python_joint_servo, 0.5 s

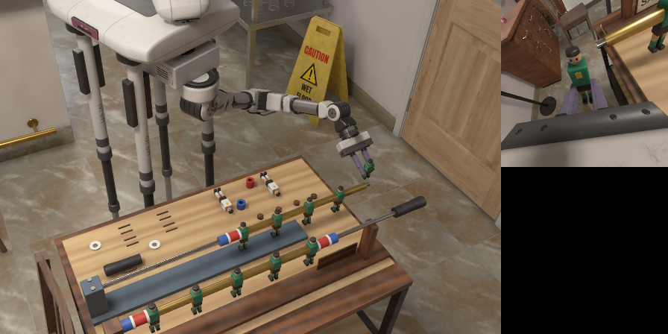R joints -97 62 75 108 98 56 30, 758 277 105, 80 -27 -53, -42 -89 -19, 23. Torso joints 586. Base. Camera 1338 -1047 1371, -47 57 -68, 75 66 4
arm.servo_j([-1.685, 1.086, 1.308, 1.889, 1.715, 0.970, 0.516])
arm.gripper.move(0.023)
torso.move(0.586)
base.move(0.000, 0.000, 0.000)

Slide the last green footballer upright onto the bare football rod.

arm.servo_j([-1.588, 0.940, 1.313, 1.839, 1.756, 0.795, 0.395])
arm.gripper.move(0.000)
